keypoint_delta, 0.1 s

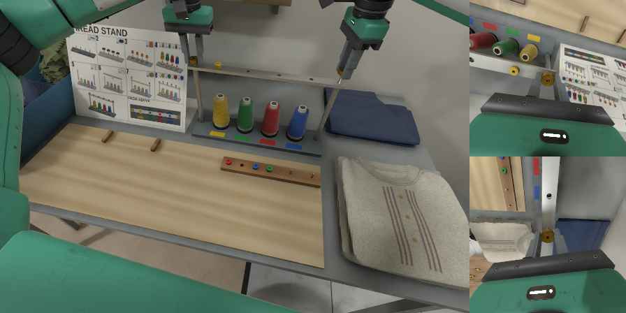R 273 279 511, 0 100 0, -1 0 100, 27. L -109 295 595, 0 100 0, -99 0 15, 25. Base. Head 15 50. Camera 537, 1 77 64, 100 -1 0

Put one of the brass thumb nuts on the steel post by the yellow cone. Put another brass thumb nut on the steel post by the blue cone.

R500505501500500508500500491 L499500500507500499495500501 B500500500 E499500
